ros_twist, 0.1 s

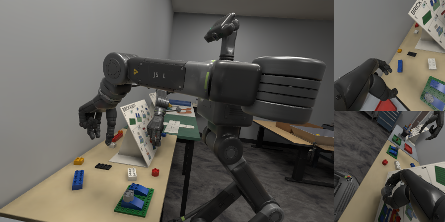R 281 -58 80, -5 0 -100, 33 94 -1, 23, tips 15 26 124, 24 66 125, 6 63 125, -9 41 57, -21 41 52. L 471 300 218, 0 0 -100, -74 67 0, 49, tips 15 -14 124, 24 -79 126, 7 -79 125, -10 -40 66, -21 -39 59. Base. Camera 341 780 390, -11 -98 -16, -99 9 10

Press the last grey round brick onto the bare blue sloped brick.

right_twist: {linear: {x: 0.079, y: 0.306, z: -0.008}, angular: {x: 0.01, y: -0.12, z: -0.08}}
right_gripper: {position: 0.008}
right_thumb: {thumb_x: 0.000, thumb_y: 0.000, thumb_z: 0.000}
right_index: {index_x: 0.000, index_y: 0.000, index_z: 0.000}
right_middle: {middle_x: 0.000, middle_y: 0.000, middle_z: 0.000}
right_ring: {ring_x: 0.000, ring_y: 0.000, ring_z: 0.000}
right_little: {little_x: 0.000, little_y: 0.000, little_z: 0.000}
left_twist: {linear: {x: 0.003, y: 0.003, z: -0.002}, angular: {x: 0.00, y: 0.00, z: 0.00}}
left_gripper: {position: 0.049}
left_thumb: {thumb_x: 0.000, thumb_y: 0.000, thumb_z: 0.000}
left_index: {index_x: 0.000, index_y: 0.000, index_z: 0.000}
left_middle: {middle_x: 0.000, middle_y: 0.000, middle_z: 0.000}
left_ring: {ring_x: 0.000, ring_y: 0.000, ring_z: 0.000}
left_little: {little_x: 0.000, little_y: 0.000, little_z: 0.000}
cmd_vel: {linear: {x: 0.000, y: 0.000}, angular: {z: 0.00}}
